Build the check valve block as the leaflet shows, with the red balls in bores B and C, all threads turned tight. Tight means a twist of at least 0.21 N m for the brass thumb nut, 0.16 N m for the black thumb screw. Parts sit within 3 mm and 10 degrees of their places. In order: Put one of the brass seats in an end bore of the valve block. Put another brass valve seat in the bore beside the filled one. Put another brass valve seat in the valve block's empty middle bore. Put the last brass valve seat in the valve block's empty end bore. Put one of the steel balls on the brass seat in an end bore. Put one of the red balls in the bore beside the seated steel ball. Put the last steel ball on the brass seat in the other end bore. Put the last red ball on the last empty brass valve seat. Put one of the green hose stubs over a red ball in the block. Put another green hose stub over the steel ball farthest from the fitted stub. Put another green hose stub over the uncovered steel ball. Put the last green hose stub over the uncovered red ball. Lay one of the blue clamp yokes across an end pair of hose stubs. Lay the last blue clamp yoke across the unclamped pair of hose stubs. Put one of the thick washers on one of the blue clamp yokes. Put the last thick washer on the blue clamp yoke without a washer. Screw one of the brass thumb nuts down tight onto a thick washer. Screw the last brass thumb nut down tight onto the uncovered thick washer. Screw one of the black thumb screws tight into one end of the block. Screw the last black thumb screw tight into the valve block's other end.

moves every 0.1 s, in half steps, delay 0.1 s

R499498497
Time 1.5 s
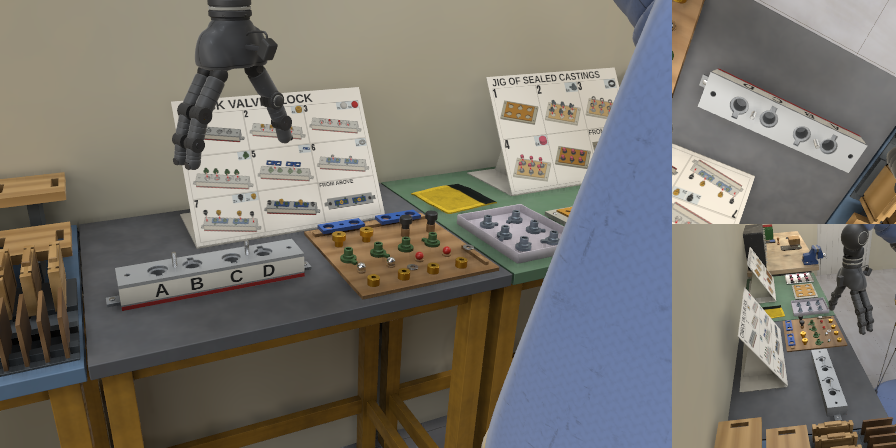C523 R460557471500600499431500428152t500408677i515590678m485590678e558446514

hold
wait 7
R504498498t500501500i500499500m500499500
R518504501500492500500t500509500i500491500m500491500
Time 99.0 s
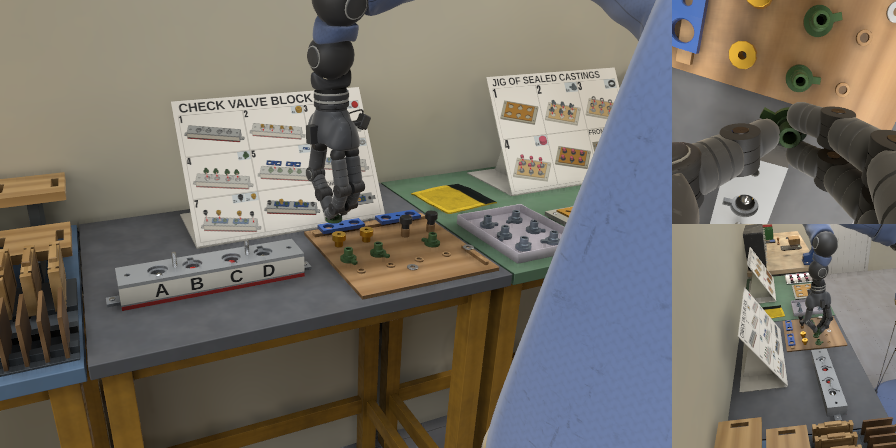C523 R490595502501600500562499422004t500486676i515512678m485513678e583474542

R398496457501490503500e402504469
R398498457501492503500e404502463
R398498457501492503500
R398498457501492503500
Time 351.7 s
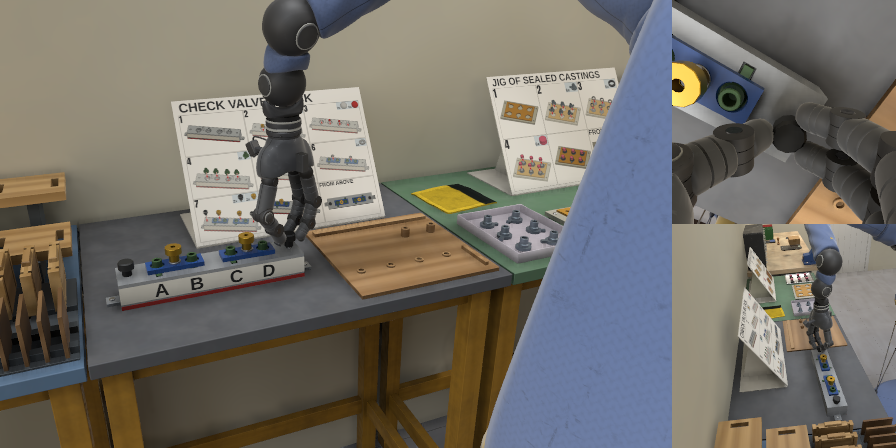C523 R475605498500600500571500571014t500481676i515518678m485519678e565468532

R502498497500598500500e505532519
R503498495500598500500
R501498494500598500500e504526514
R503498495500598500500
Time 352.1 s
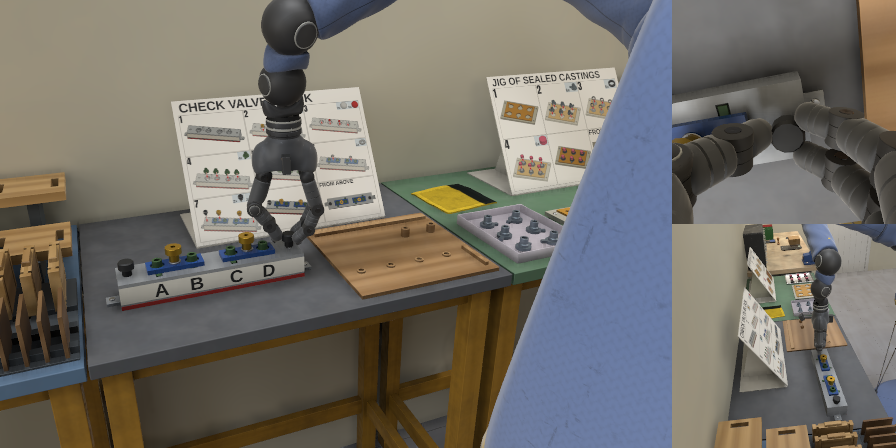C523 R475605498500600500600500506014t500481676i515517678m485518677e566473535

R501498494500598500500
R501498494500598500500e504530516
R501498494500598500500i500493498m500494498
R501498494500598500500e505524512
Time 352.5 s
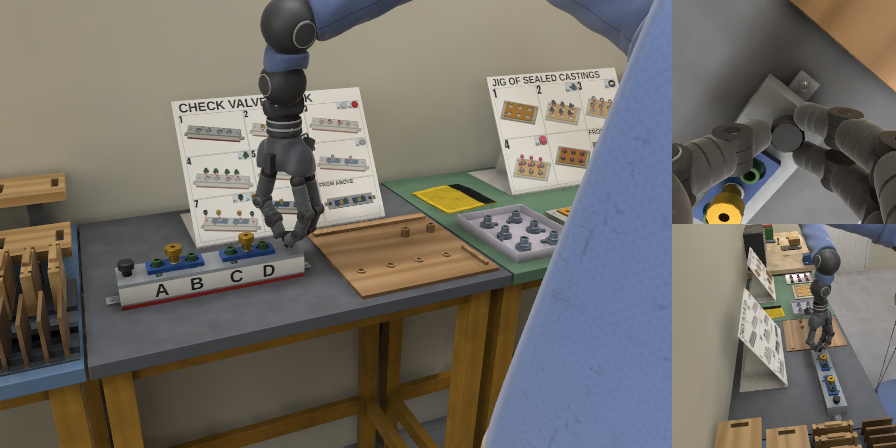C523 R475605499500600500573500432014t500480677i515516678m485518677e567480539

R501498494499598502500
R502498492500598500500
R502498492500598500500e500530512
R501498494500598500500e503524511
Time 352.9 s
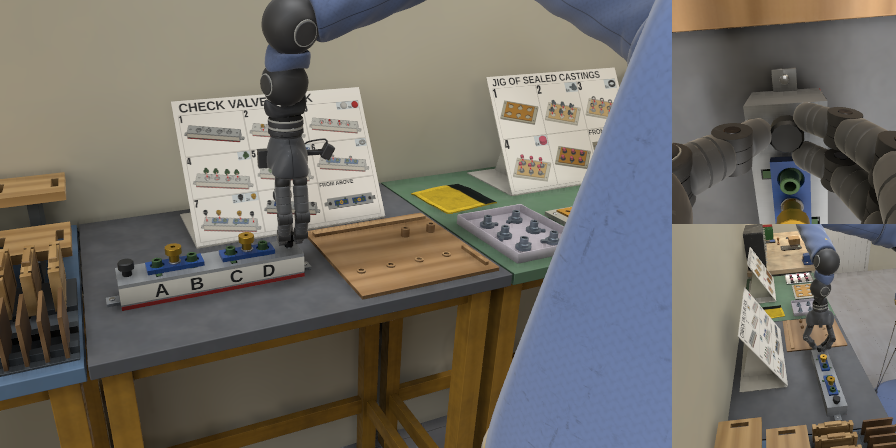C523 R475605499500600500518500402014t500480677i515516678m485517677e568484540

R502498492499598502500
R502498492499598502500e504524509
R502498492500598500500e500522507
R501498491500598500500e500524507
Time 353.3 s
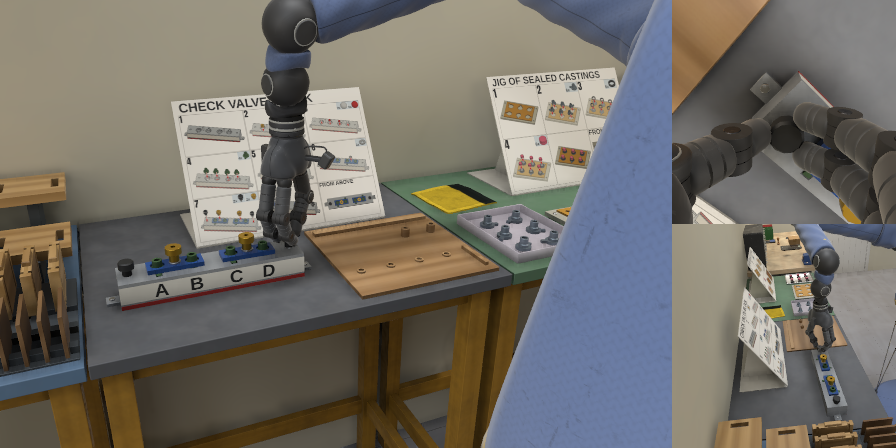C523 R476605499500600500448500414014t500480677i515516678m485518677e569488542

R501498491500596500500e502524508
R501498491500598500500e502522508
R501498491500598500500e502522508
R501498491499596502500t500509497i500495498m500495498e502526508
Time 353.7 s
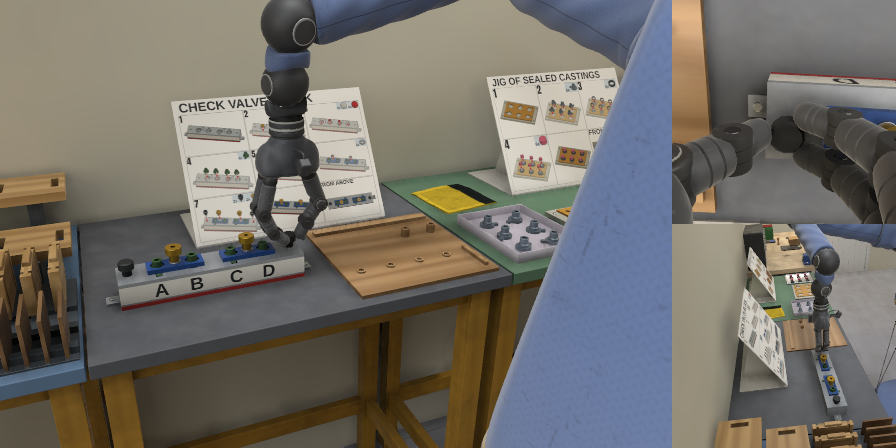C523 R476605498500600500402500479014t500480677i515516678m485518678e569493544

R500498493499594502500t500502499i500498499m500498499e501508503
R500498493500592500500t500499500i500501500m500501500e498488496
R500498493500568500500t500497500i500502500m500502500e496490495
R500498496500532500500t500496500i500503500m500502500
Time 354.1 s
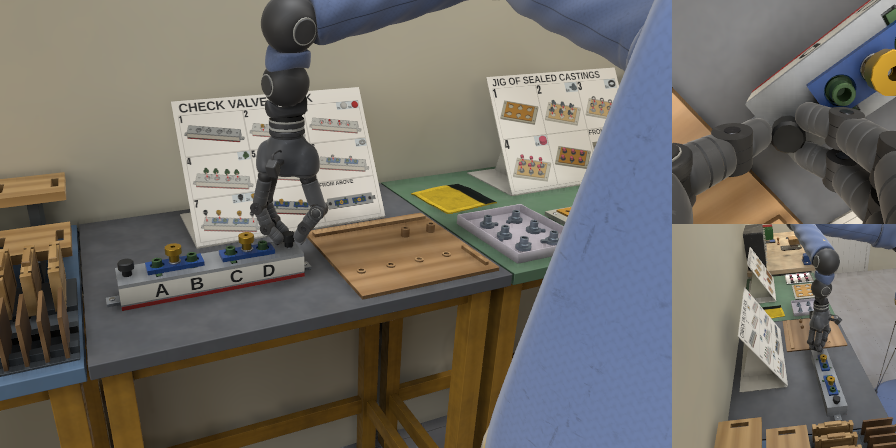C523 R476606498500600500408500538016t500480677i515517678m485520678e569493544

Rt500496500i500504500m500502500
hold
Rt500499500m500501499
R499498497500474500500
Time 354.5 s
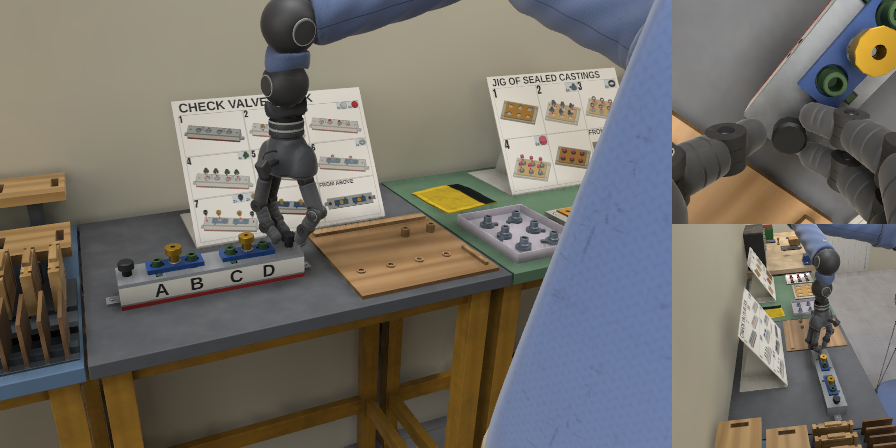C523 R476606498500600500414500551024t500476677i515521678m485523678e569492544

R499496497500436500500e500488496
R499496497500410500500i500502500
R501496498500402500500m500500501
R500498500500400500500e499484495
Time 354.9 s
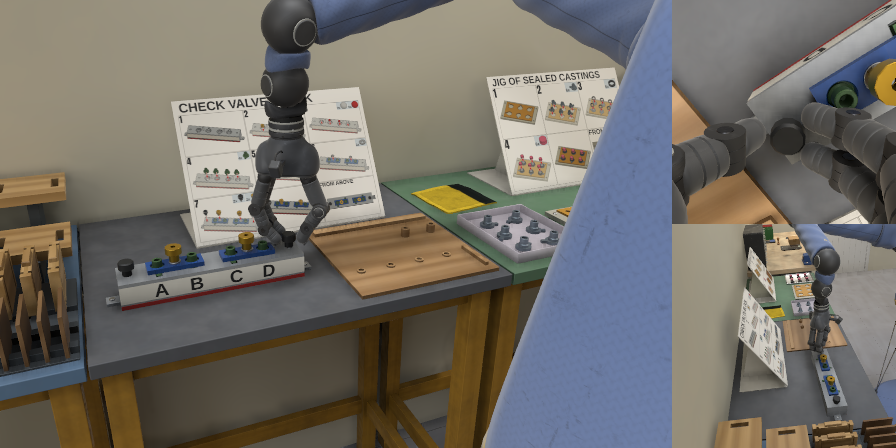C523 R476606498500600500401500514024t500475677i515522678m485523677e569490543

R500498500500402500500
R498498499500402500500e496478491
R498496499503402499500
R498496499502400501500
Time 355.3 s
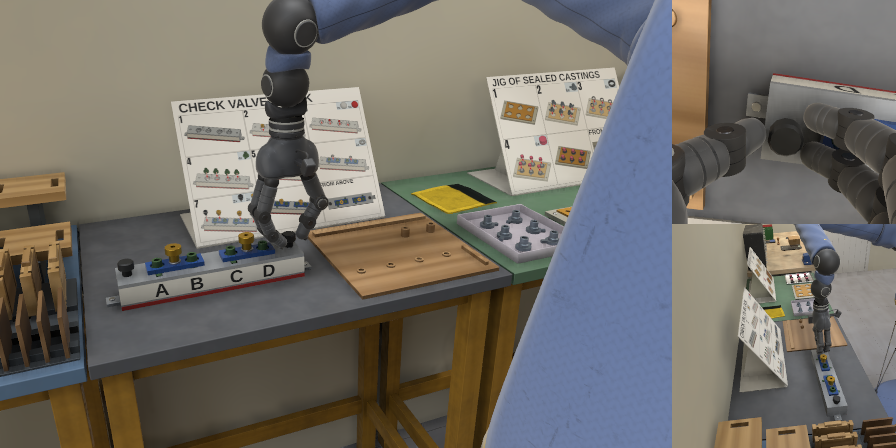C523 R476606498500600499416500445025t500475677i515523678m485523678e569486541

R499498497500402500500e498482492
R500498500500404500500
R497496498501402498500
R499498497501402498500e493480489
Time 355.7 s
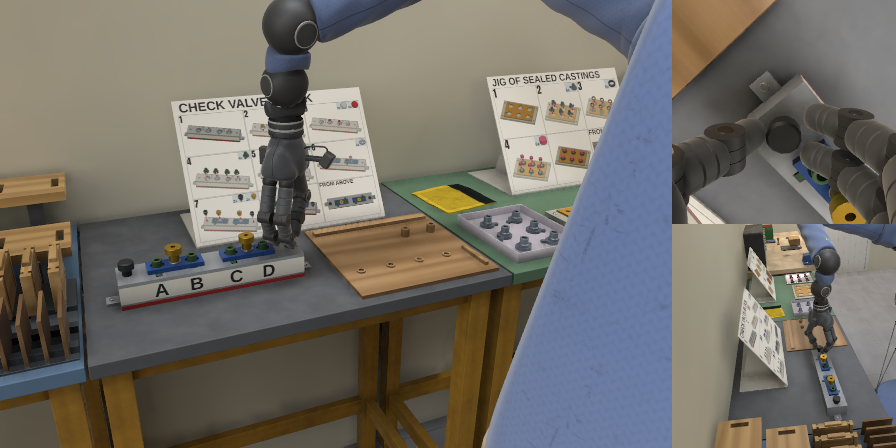C523 R476606499500600500474500403025t500475677i515523678m485523678e568481539

R498496496500402500500
R499496497500402500500e497476489
R498498496500402500500
R498496496500402500500
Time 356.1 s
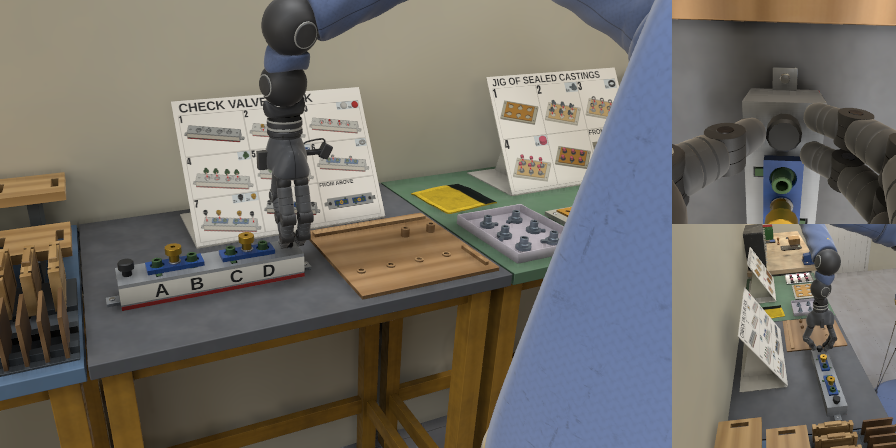C523 R475606498500600500552500415025t500475677i515523678m485523678e566474536

R499496495500402500500e495478485
R500498496500402500500
R500496496500402500500
R500496496500400500500e493474484
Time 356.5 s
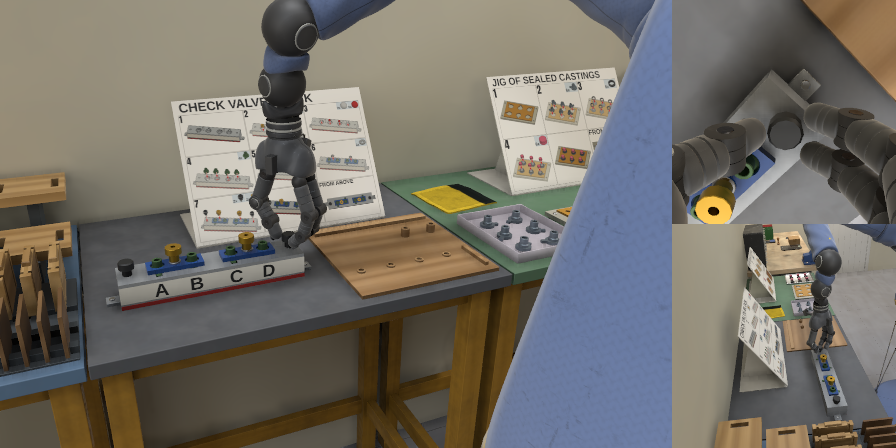C523 R475606498500600500593500462025t500475677i515523678m485523678e565470533

R500498496500400500500
R500496496502398501500
R502498497500398500500e492476482
R502496497500398500500
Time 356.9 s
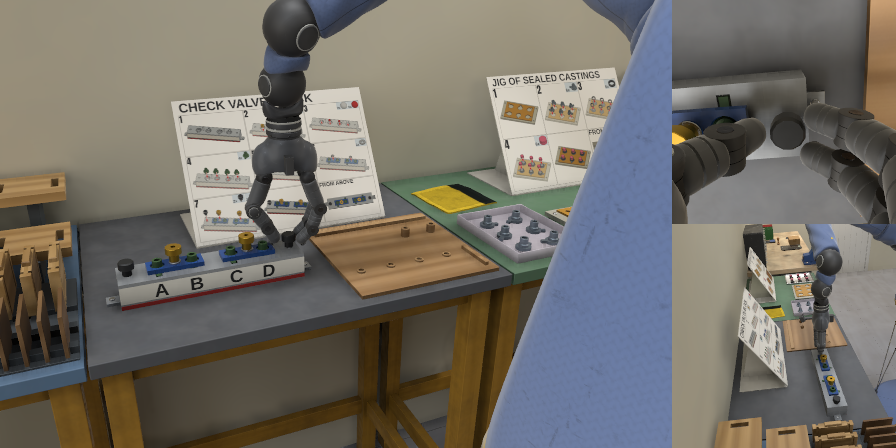C523 R475606498500600500594500535025t500475677i515523678m485523678e564464530

R502496497500398500500
R502498497500398500500e490476478
R502498497501396498500
R502496497500396500500
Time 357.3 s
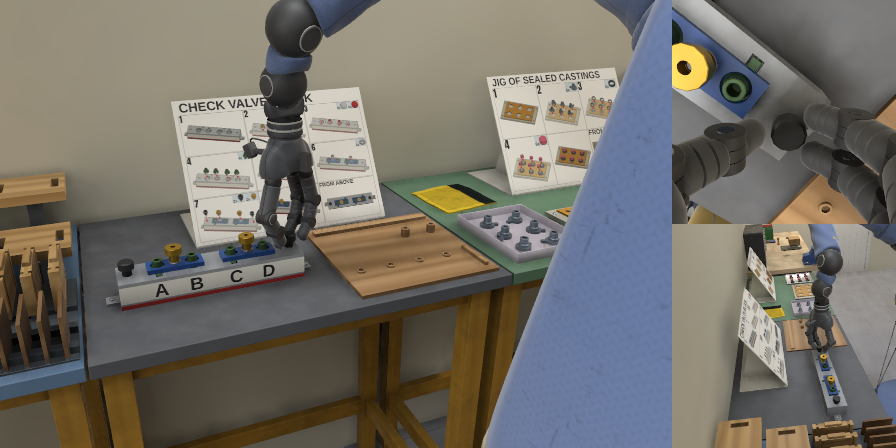C523 R475606498500600500545500589025t500475677i515523678m485523678e562458525

R502496497500398500500t500505500i500494500m500495500
R503498499500400500500e489474475
R501498498500402500500t500505500i500494500m500495500
R499496497500434500500t500505500i500500499m500501500
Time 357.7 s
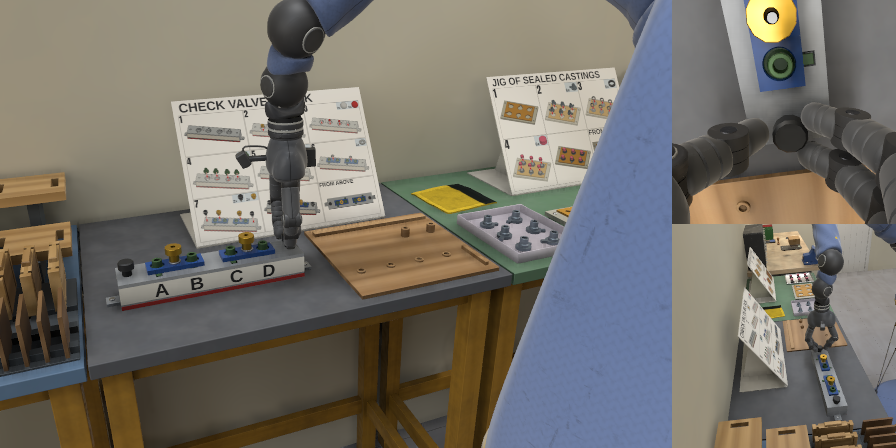C523 R476606498500600500462500593018t500479677i515520679m485520678e560450518

R500496496500474500500t500504499i500496499m500497499
Rt500507497i500493497m500493498
Rt500510495i500489496m500489496
R499498497500506500500
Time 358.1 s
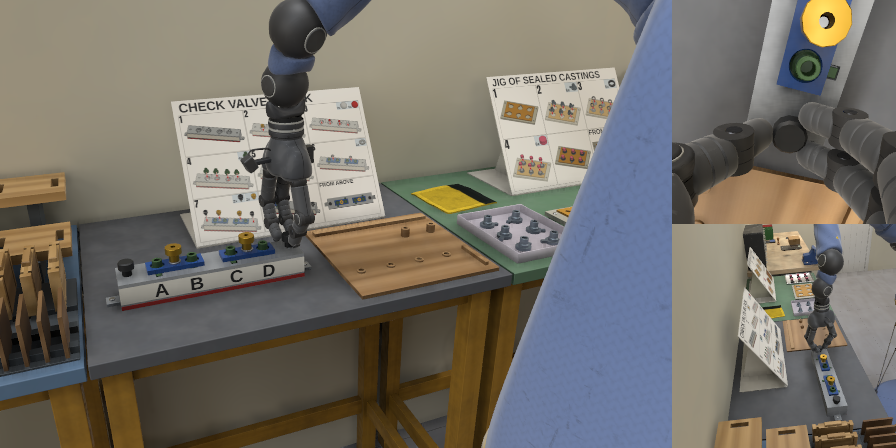C523 R476606498500600500444500583015t500481677i515519678m485519678e560449517

R499496497500538500500t500511496i500490497m500489497e508530526
R499496495500578500500t500511496m500490497
R498496496500600500500
R498496496502604501500
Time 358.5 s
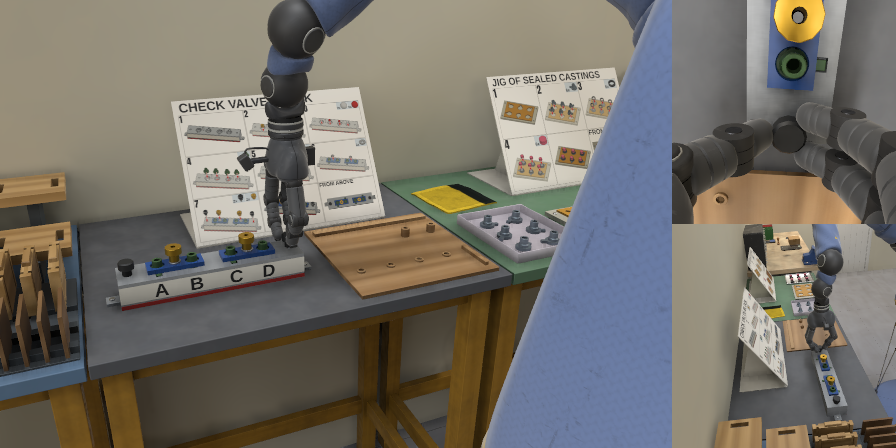C523 R476606497500600500479500598014t500481676i515518678m485519678e562455522

R499496495502602501500e506532526
R500496496500602500500
R499498497499604502500e507532525
R499498497500604500500
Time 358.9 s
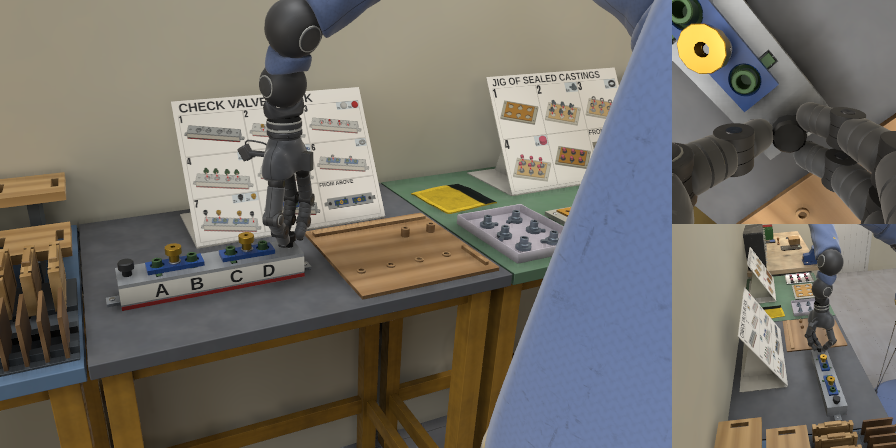C523 R475606498500600500543500590014t500481676i515518678m485518678e563460526

R502496497500602500500
R502498497500602500500e508534523
R502498497500602500500
R502496497500600500500
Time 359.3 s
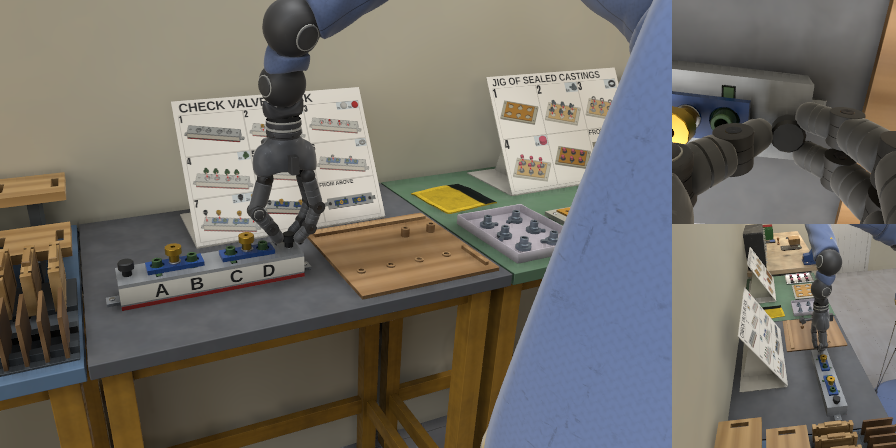C523 R475606498500600500596500527014t500481677i515517678m485518678e565468532

R502498497500600500500e506530517
R503498495500600500500
R503496495500598500500
R501498494500598500500e504528516
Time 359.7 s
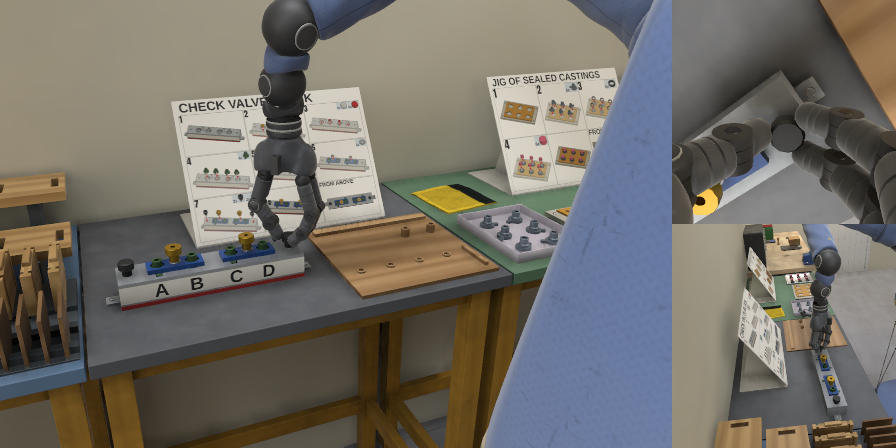C523 R475606499500600500590500455014t500480677i515517678m485517678e567474535

R503498495500598500500
R501498494500598500500t500513495i500493497m500493497
R503498495500598500500e505530515
R503498495500598500500
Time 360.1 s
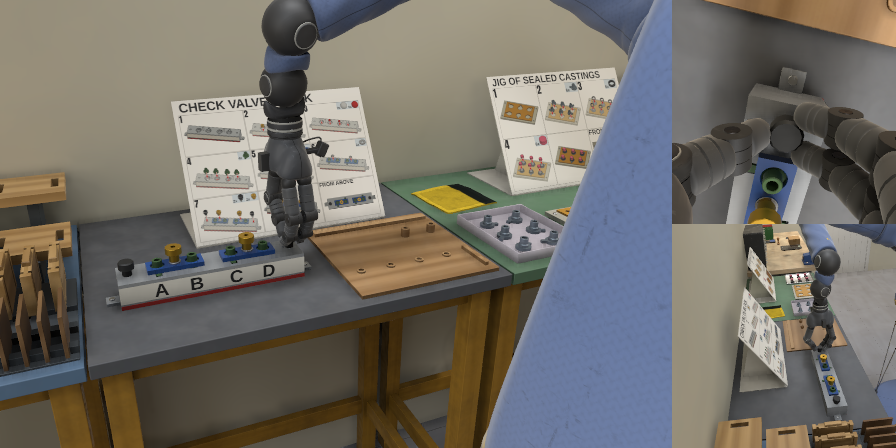C523 R475606499500600500546500411014t500480677i515516678m485516678e567478538

R501498494500600500500e502526513
R501498494500598500500
R502498492500598500500
R502498492499598502500e506526510
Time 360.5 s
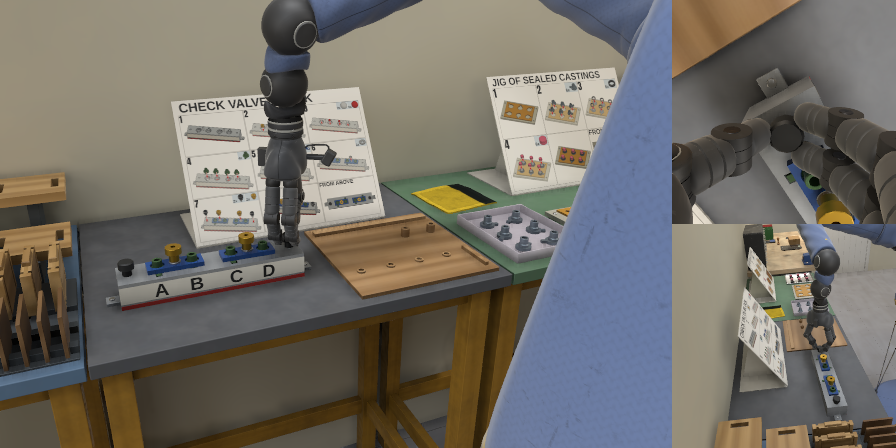C523 R476606499500600500467500406014t500480677i515516678m485517678e568484541

R502498492499598502500e504524509
R502496492500598500500e501528510
R502498492500598500500e501526510
R501498491500600500500e502522508
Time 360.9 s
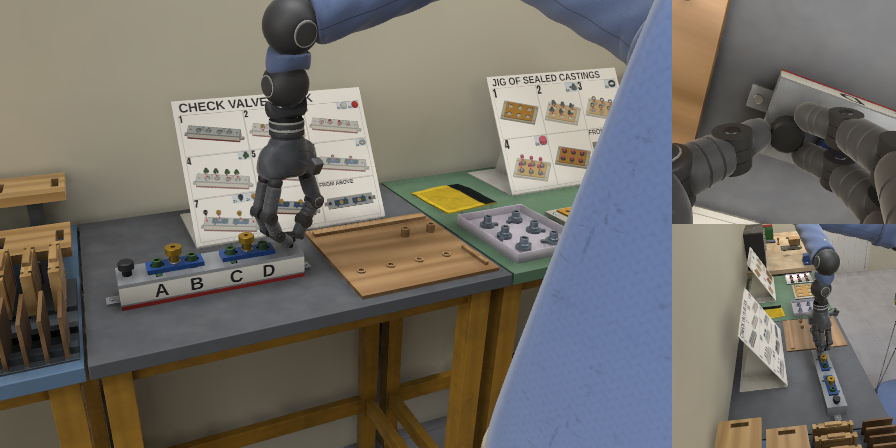C523 R476606499500600500418500443014t500480677i515517678m485517678e569487542

R501498491499598502500e502524508
R501498491499596502500t500507498i500496499m500496499e502526508
R501498491500598500500t500499500i500499500m500499500e499528509
R498498492500586500500t500498500i500501500m500501500e499522506
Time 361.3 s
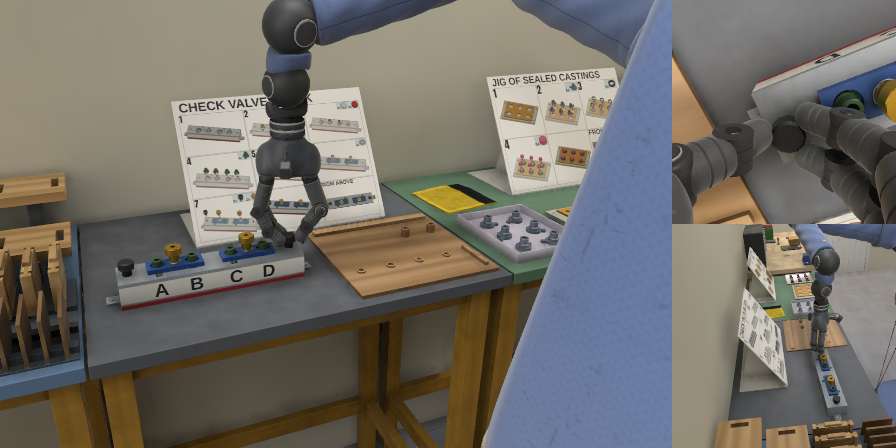C523 R476606498500600500401500513014t500481676i515517678m485518678e569491543

R500498493500550500500t500497500i500502500m500502500
Rt500496500i500504500m500503500
Rm500502499
Rt500498500
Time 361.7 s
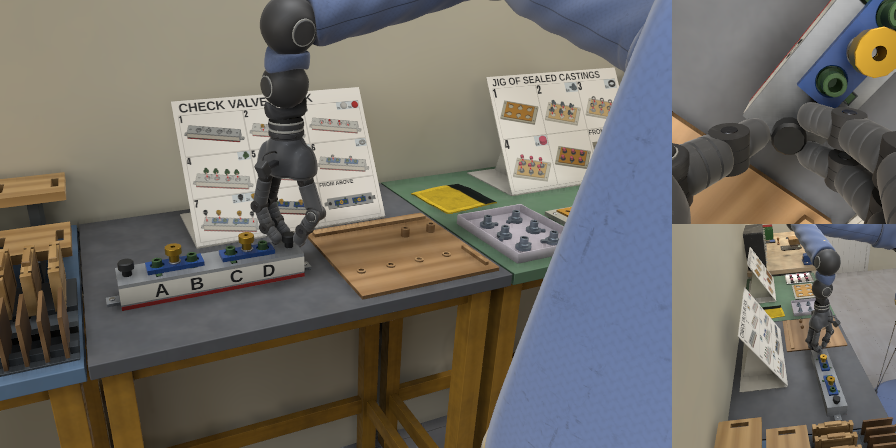C523 R476606498500600500414500551022t500477677i515520678m485522679e569494544

R499498497500488500500
R499498497500452500500
R501496498500418500500e502488497
R500496500500404500500
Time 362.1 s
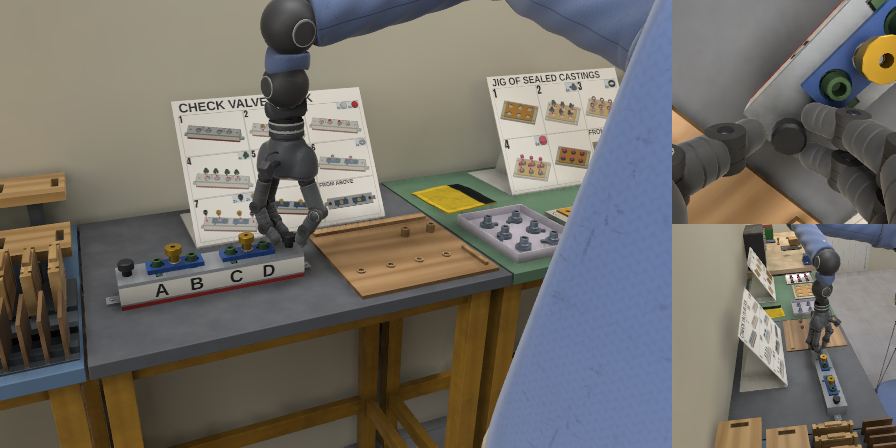C523 R476606498500600500407500538024t500476677i515522678m485523678e569494544

R500496500500402500500e499484495
R500498500501402498500i500501500
R498496499501402498500e497482494
R499498497500400500500
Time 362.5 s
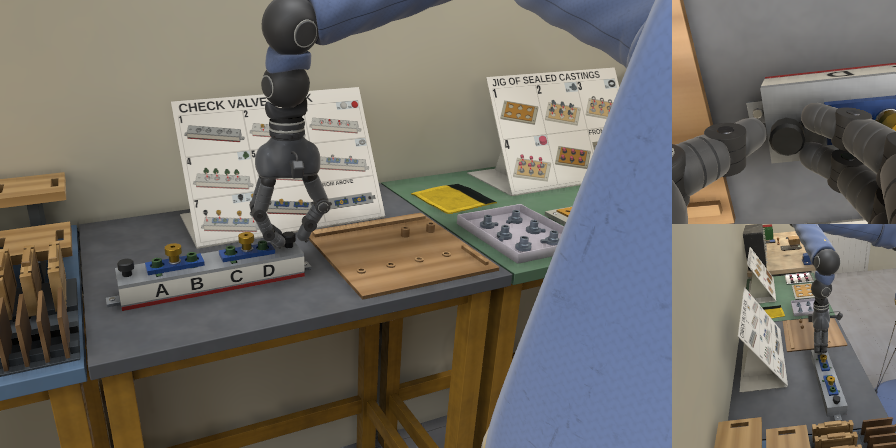C523 R476606498500600500409500459024t500476677i515522678m485523678e569488542

R499498497500400500500i500501500e500480493
R498498499500402500500
R497496498500404500500m500501501e496478491
R498498499501404498500
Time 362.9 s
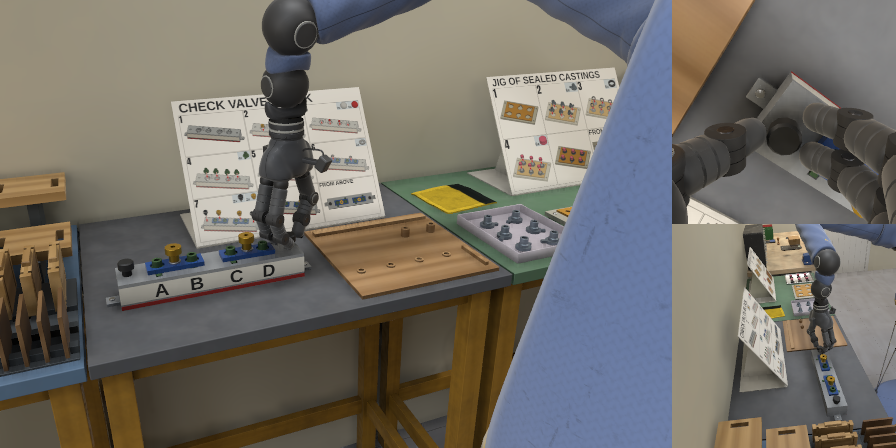C523 R476606498500600500451500413025t500475677i515523678m485523678e568485541

R499496497501402498500
R499496497500400500500e499480490
R499498497500402500500
R498496496500402500500
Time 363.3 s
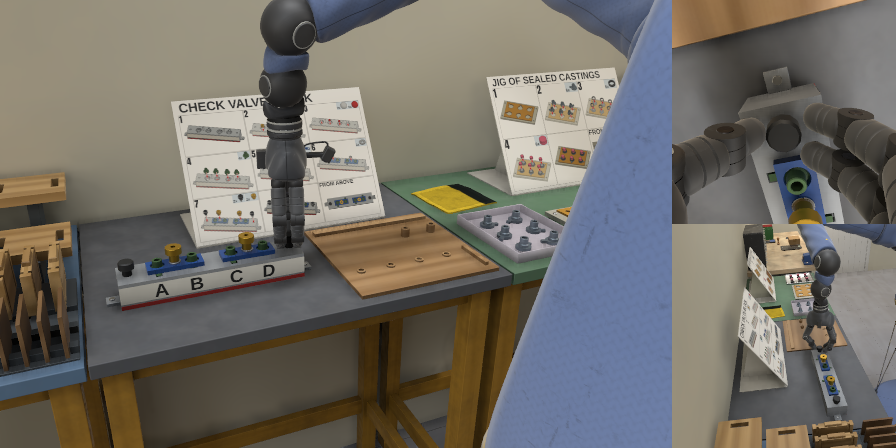C523 R475606499500600500521500402025t500475677i515523678m485524678e567480538

R498496496500402500500e495476488
R499498495500402500500
R500498496500402500500
R500496496500402500500e495478488
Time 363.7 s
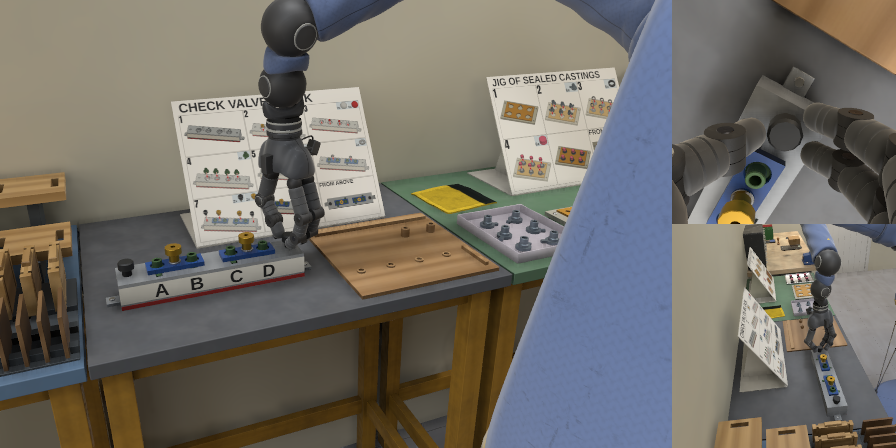C523 R475606498500600500580500441025t500475677i515523678m485524678e566474535

R499496497500400500500
R499496495502400501500
R500498496500400500500e494474483
R502498497500400500500
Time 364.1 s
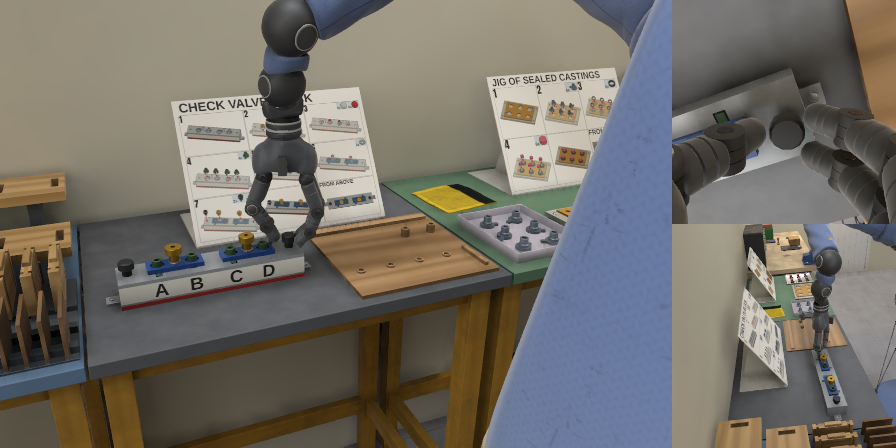C523 R475606498500600500598500518025t500475677i515523678m485524678e564467531

R500496496500398500500
R502498497500396500500
R502496497500396500500e491474479
R502496497500398500500
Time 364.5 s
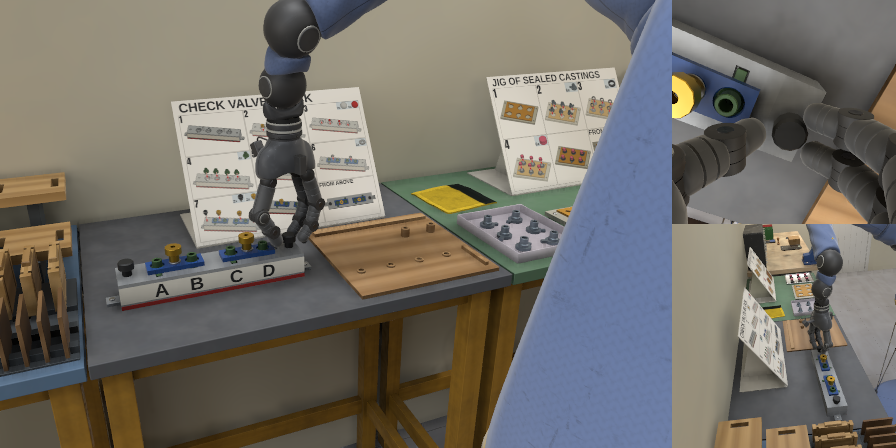C523 R475606497500600500566500575025t500475677i515523678m485524678e564463528

R502496497501396498500
R502498497501398498500t500502500i500498500m500497500
R502498497500398500500t500505500i500494500m500494500e490474478
R503496499500398500500t500505500
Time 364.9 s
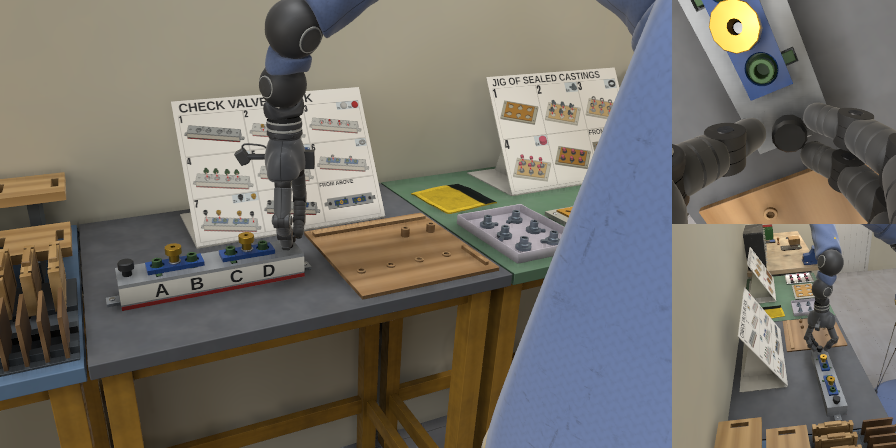C523 R475606497500600500497500600025t500476677i515523678m485523678e562457523

R503496499500420500500t500505500i500494500m500499500
R501498498500460500500t500501500i500498499m500498499
Rt500504498i500495498m500495498
Rt500508496i500492496m500491497
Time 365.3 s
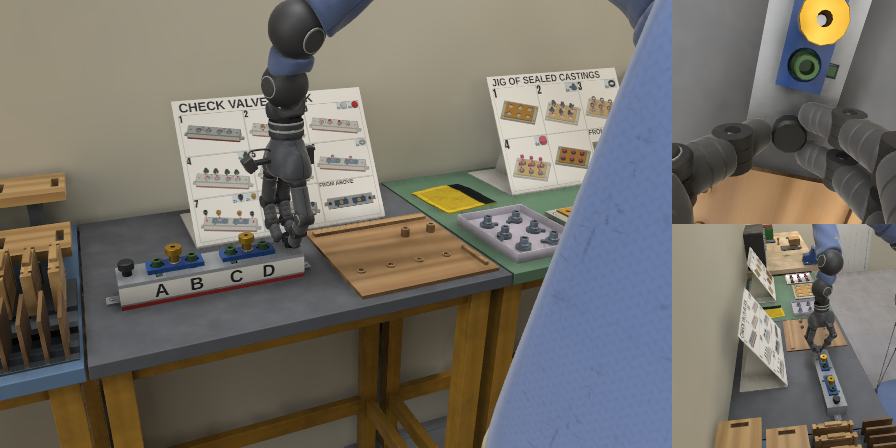C523 R476606498500600500445500583017t500480677i515520679m485520679e561452519

Rt500512495i500490496m500490496
R499496495500522500500t500511496m500491497e504520516
R499496495500562500500
R498496496500592500500
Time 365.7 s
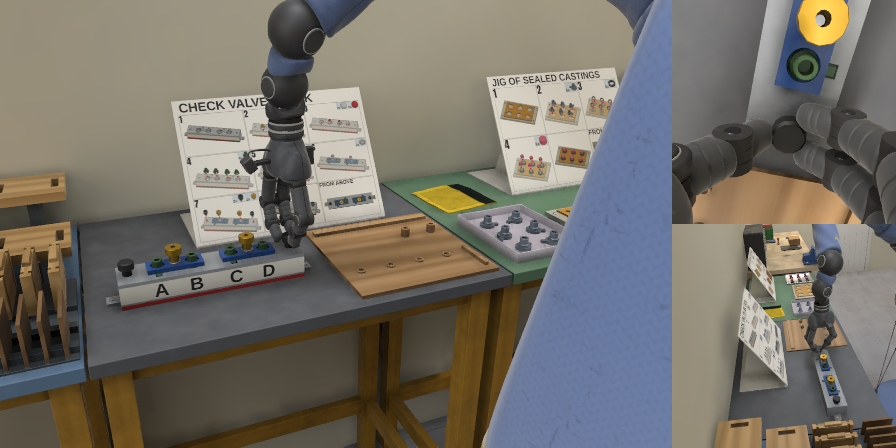C523 R476606498500600500450500586014t500481676i515518678m485519678e561453521

R498496496500604500500
R498496496502604501500
R499496497502602501500e507532525
R499496497499604502500
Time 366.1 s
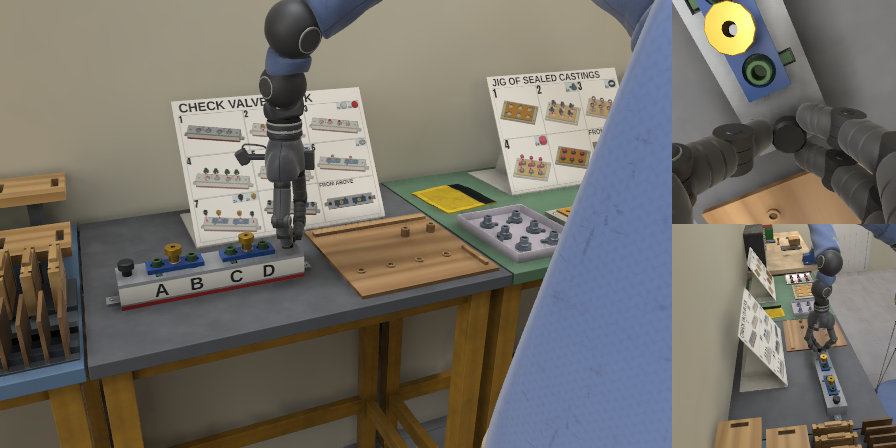C523 R475606498500600500518500598014t500481676i515518678m485519678e563461527

R500496496499602502500e508532523
R502496497500602500500
R500498496500600500500
R502496497500600500500e504530516
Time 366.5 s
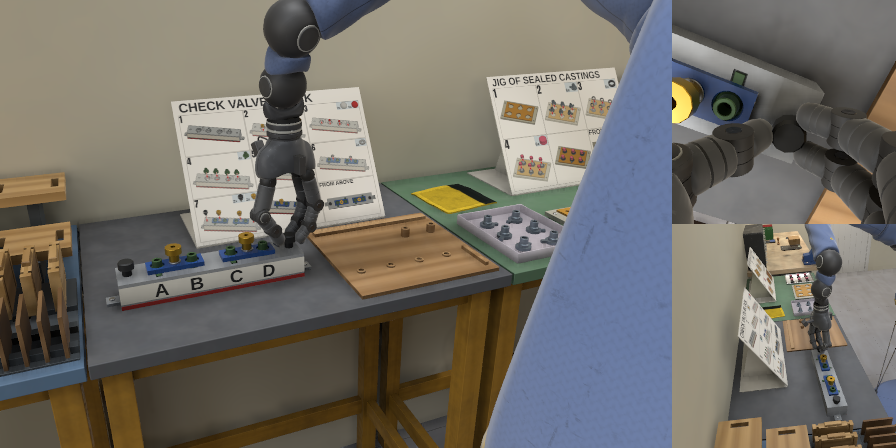C523 R475606498500600500581500559014t500481676i515518678m485518678e565467531

R502496497500600500500
R502498497500598500500
R502498497500598500500e504530516
R503496495500598500500
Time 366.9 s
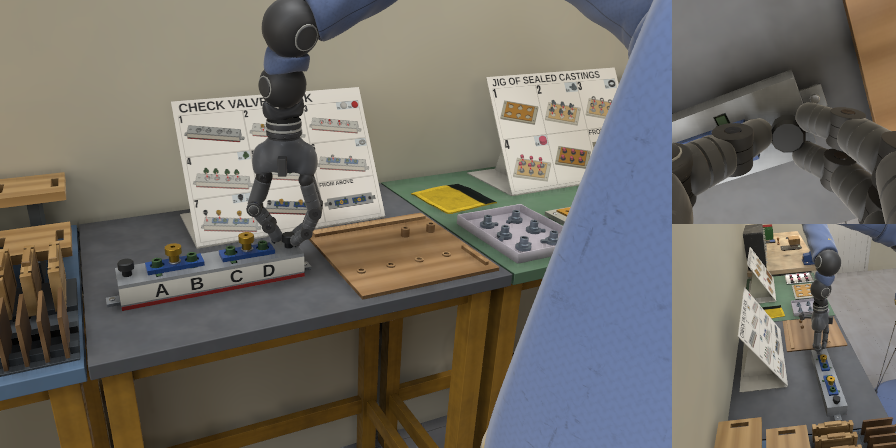C523 R475606499500600500599500490014t500481676i515517678m485517678e566473535

R503496495500598500500
R503498495500598500500e502528513
R503498495500598500500i500494498
R501496494500598500500
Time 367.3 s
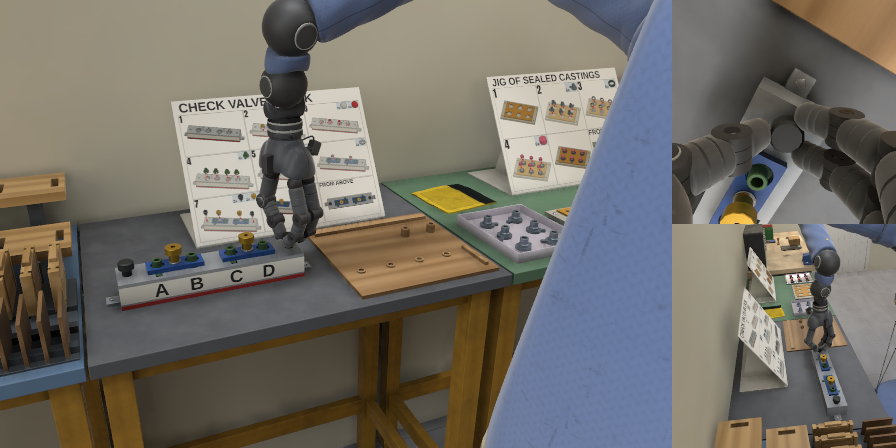C523 R475606499500600500568500427014t500480677i515517678m485517678e567478538

R503498495500598500500e502528513
R501498494500598500500
R502496492500598500500e503526511
R502498492499598502500e505528512
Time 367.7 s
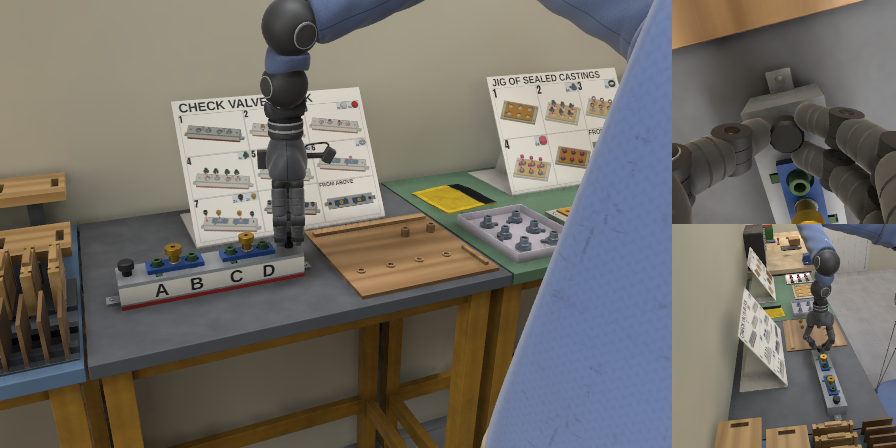C523 R475606499500600501502501400014t500480677i515517678m485517678e568483540

R504498493499600502500e504524509
R502498492498598499500e501526510
R502498492498598499500t500513495m500494498e501528510
R502498492500598500500e501528510
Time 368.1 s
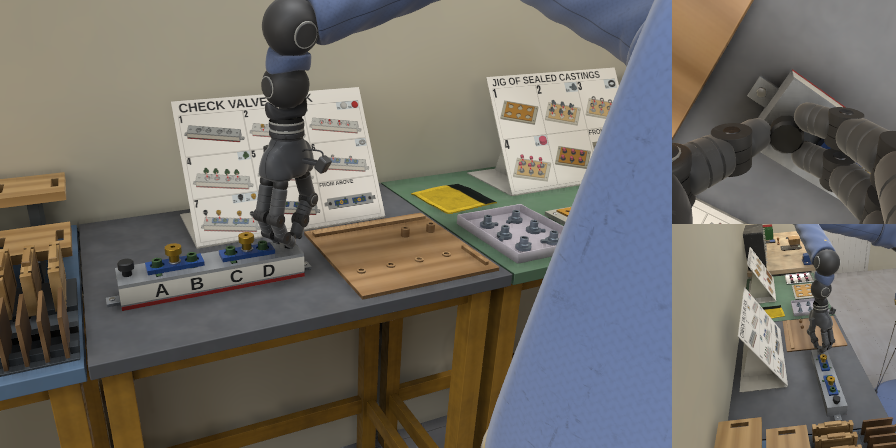C523 R476606499500600500435500424014t500480677i515516678m485517678e569488542

R501498491500598500500e502524508
R501498491500598500500e502524508
R501498491500596500500t500509496i500495498m500494498e502524508
R501498491499596502500t500503499i500498499m500498499e502524508
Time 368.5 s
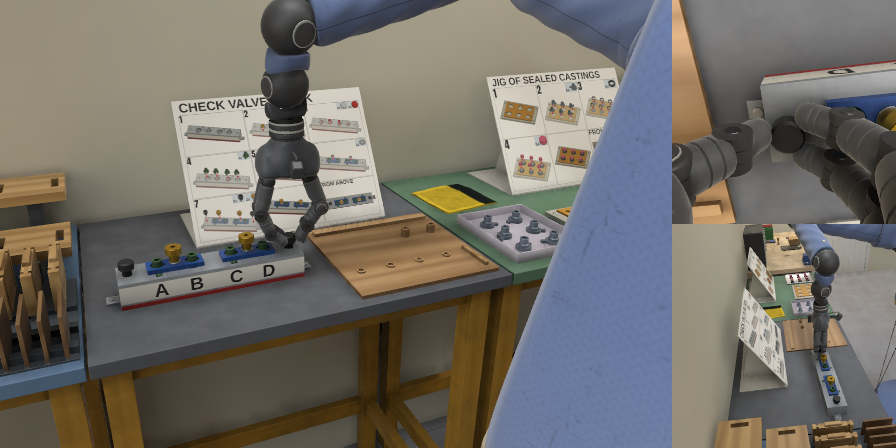C523 R476606498500600500400500495014t500481676i515517678m485518678e569493544

R501498491500596500500t500499500i500501500m500501500e500524507
R500498493500570500500t500497500i500502500m500502500e500518504
R499498495500532500500t500496500i500503500m500502500
Rt500496500i500503500m500502500
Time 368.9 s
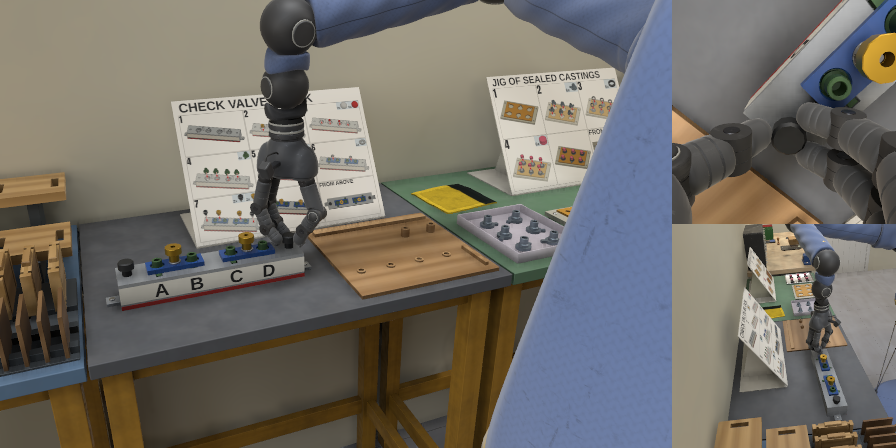C523 R476606498500600500412500548018t500479676i515518678m485521678e569496544

Rt500498500
R500498496500498500500m500501499
R502498497500470500500i500501500
R501498498500432500500
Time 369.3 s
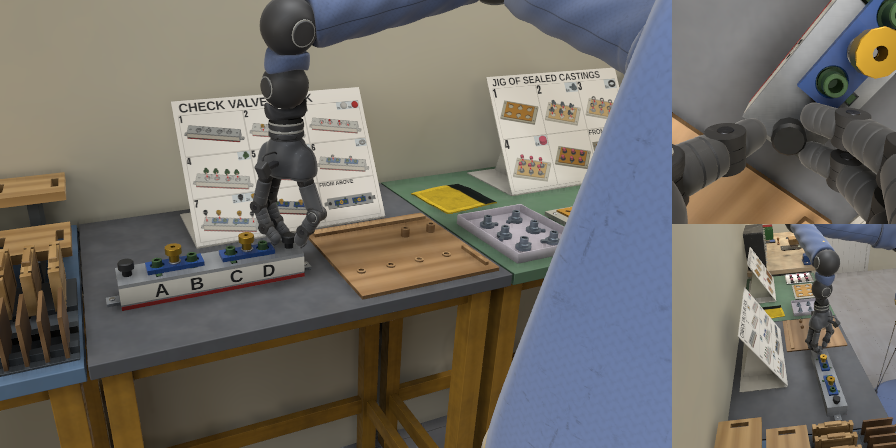C523 R476606498500600500414500551023t500476676i515521678m485523678e569496544

R500496500500408500500e502484497
R500496500500402500500
R500496500501400498500i500501500
R498498499501400498500e499482495
